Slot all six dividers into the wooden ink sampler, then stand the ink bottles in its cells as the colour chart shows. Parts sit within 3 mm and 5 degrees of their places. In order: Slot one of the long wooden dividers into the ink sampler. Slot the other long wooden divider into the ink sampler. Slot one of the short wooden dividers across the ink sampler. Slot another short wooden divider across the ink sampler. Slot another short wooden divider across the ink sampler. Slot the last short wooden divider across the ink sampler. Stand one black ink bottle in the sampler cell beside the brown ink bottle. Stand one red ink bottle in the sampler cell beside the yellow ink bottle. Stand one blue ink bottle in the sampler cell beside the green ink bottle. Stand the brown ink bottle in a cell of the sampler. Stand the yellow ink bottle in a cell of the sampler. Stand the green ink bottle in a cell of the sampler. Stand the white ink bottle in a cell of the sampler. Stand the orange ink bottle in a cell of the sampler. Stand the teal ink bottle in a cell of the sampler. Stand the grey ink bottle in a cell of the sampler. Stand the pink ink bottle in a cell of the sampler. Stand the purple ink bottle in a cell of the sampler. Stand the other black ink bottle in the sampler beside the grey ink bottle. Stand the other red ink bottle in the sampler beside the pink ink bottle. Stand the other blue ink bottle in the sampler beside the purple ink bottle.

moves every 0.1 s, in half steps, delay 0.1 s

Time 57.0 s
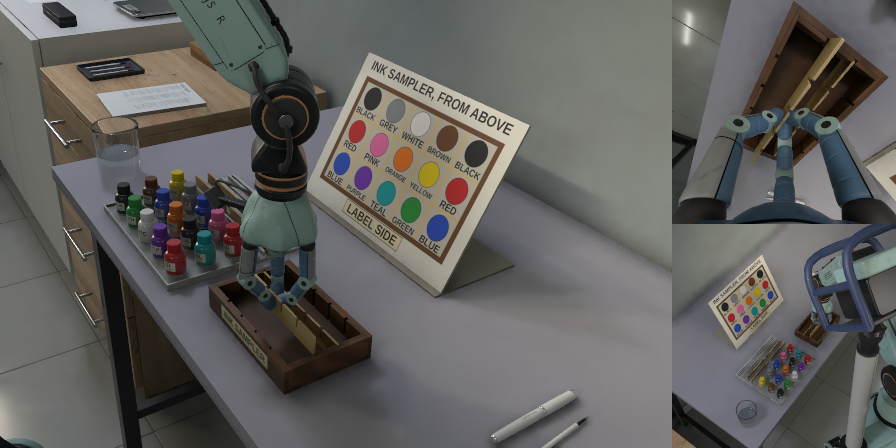C530 R486628430497600499582503557000t500491646i505504645m495504645e434498426

R501506497
R500506500
R500506500
R498506501497500499500
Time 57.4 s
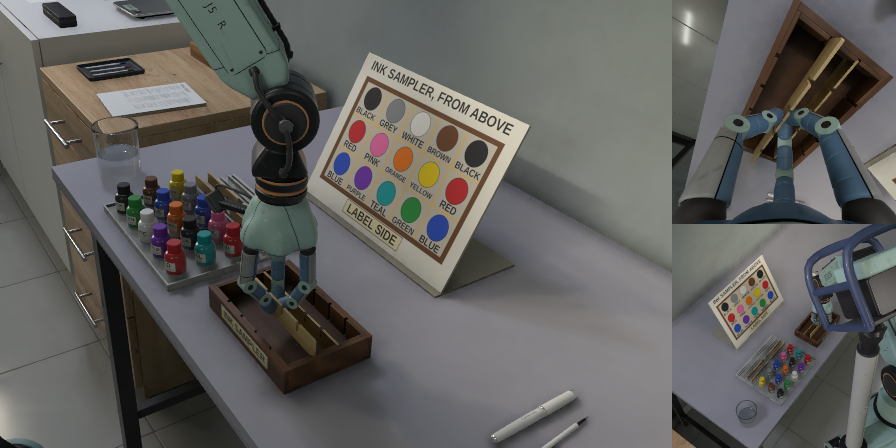C530 R486629430497600499582503557000t500491646i505504645m495504645e434499425

R498506501497500497500
R499504503497500497500
R501502502
hold
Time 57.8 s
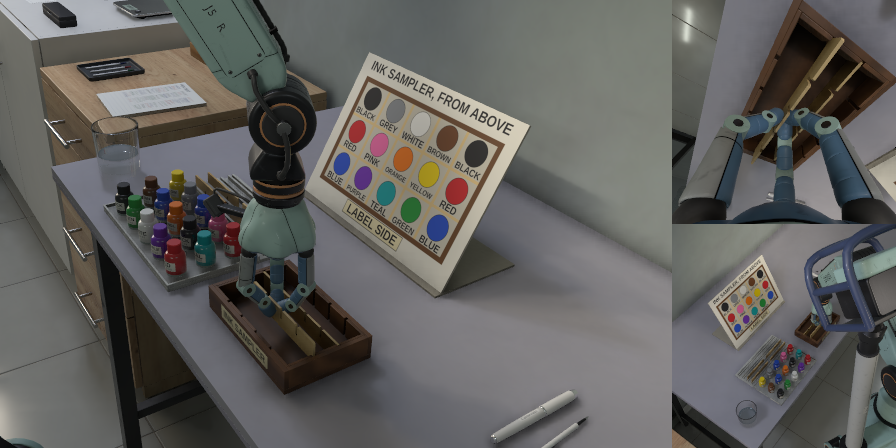C530 R486630430499600497582503557000t500491646i505504645m495504645e434499426

hold
hold
R500508500
R500514500
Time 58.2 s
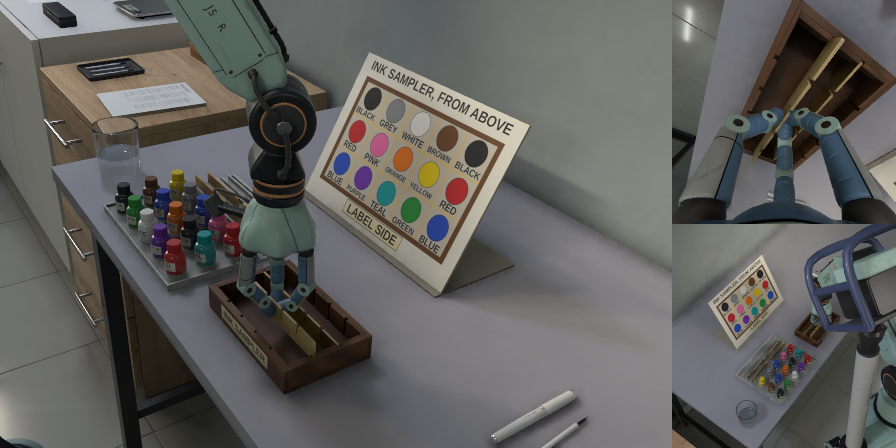C530 R486631430499600496582503557000t500491646i505504645m495504645e435499426

R500516500
R500516500
R500514500
R500510500
